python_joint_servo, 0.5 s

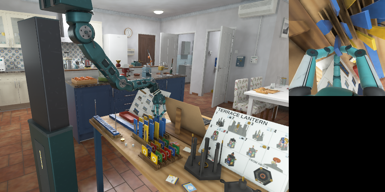R joints 9 32 58 -37 -75 -110, 565 -146 138, 0 0 -100, -26 97 0, 19, tips 0 -18 152, 16 9 153, -15 8 153. Torso joints 837. Base. Camera -419 -825 589, 75 62 -25, 64 -77 2
arm.servo_j([0.166, 0.565, 1.016, -0.650, -1.312, -1.915])
arm.gripper.move(0.019)
arm.move_thumb(0.000, -0.018, 0.152)
arm.move_index(0.016, 0.009, 0.153)
arm.move_middle(-0.015, 0.008, 0.153)
torso.move(0.837)
base.move(0.000, 0.000, 0.000)

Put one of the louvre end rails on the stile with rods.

arm.servo_j([0.166, 0.558, 1.105, -0.639, -1.377, -1.966])
arm.gripper.move(0.001)
arm.move_thumb(0.000, -0.010, 0.148)
arm.move_index(0.003, 0.002, 0.146)
arm.move_middle(-0.004, 0.002, 0.147)
